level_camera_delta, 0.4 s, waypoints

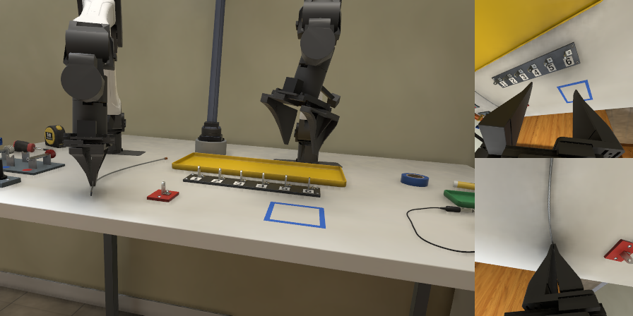R -269 188 624, 2 99 -13, 96 2 28, 3. L 139 105 687, -25 96 -9, 64 10 -76, 75. Camera 210, 1 20 98, 100 -5 0

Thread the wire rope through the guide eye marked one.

R515490520499468498499 L480510510495529506500
